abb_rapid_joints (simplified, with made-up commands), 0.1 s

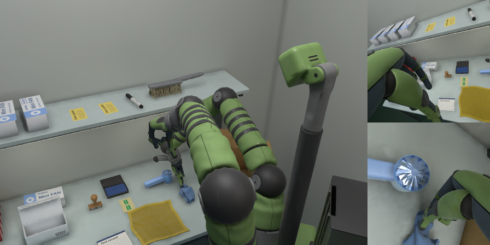R joints 45 50 19 96 -77 56 97, 492 -532 24, -39 28 -88, 17 -91 -37, 0, tips 16 35 146, 15 49 145, 6 36 68. L joints -56 6 2 112 -46 50 66, 401 -95 564, 7 -14 -99, -96 25 -10, 40, tips 15 4 144, 15 -70 144, 7 -33 81. Torso joints 531. Camera 14 813 1283, 28 -80 -53, -94 -34 1
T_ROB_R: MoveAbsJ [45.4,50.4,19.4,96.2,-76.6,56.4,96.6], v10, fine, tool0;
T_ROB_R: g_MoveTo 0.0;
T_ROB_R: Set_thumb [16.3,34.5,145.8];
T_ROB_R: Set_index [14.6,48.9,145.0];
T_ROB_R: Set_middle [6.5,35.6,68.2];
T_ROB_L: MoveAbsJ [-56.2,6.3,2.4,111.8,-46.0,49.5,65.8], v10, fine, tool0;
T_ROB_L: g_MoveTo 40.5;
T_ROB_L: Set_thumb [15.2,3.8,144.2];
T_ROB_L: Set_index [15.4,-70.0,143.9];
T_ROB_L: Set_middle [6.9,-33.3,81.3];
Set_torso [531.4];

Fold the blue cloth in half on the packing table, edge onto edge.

T_ROB_R: Set_thumb [15.2,45.9,144.9];
T_ROB_R: Set_index [16.3,37.7,140.1];
T_ROB_R: Set_middle [7.0,36.0,66.5];
T_ROB_L: MoveAbsJ [-54.3,10.2,1.0,117.6,-52.0,34.3,70.4], v300, fine, tool0;
T_ROB_L: g_MoveTo 27.2;
T_ROB_L: Set_thumb [15.3,-8.2,146.2];
T_ROB_L: Set_index [15.4,-65.0,143.9];
T_ROB_L: Set_middle [6.8,-32.9,81.0];
